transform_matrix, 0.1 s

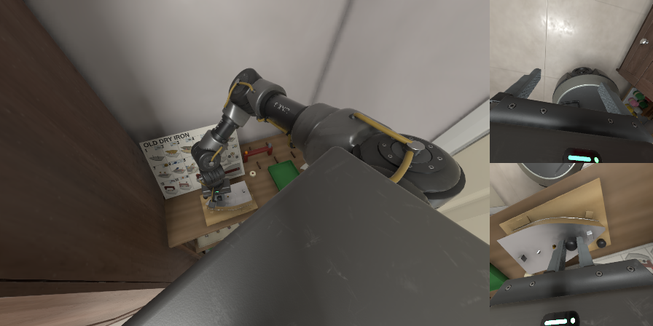R 422 -162 888, 0 0 -100, 47 88 0, 22. L -57 451 570, 0 0 -100, 93 -36 0, 110. Base. Head -40 55. Camera 105 -47 1608, 44 -37 -82, -64 -77 0
right matrix: -0.883 0.470 0.002 0.422 0.470 0.883 0.000 -0.162 -0.001 0.001 -1.000 0.888; gripper: 0.022
left matrix: 0.365 0.931 0.002 -0.057 0.931 -0.365 0.000 0.451 0.001 0.002 -1.000 0.570; gripper: 0.110
base: 0.000 0.000 0.000
head: -0.698 0.959

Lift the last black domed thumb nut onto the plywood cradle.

right matrix: -0.787 0.617 0.001 0.422 0.617 0.787 0.000 -0.163 -0.001 0.001 -1.000 0.896; gripper: 0.017
left matrix: 0.365 0.931 0.003 -0.057 0.931 -0.365 -0.001 0.452 0.000 0.003 -1.000 0.570
base: 0.000 0.000 0.001
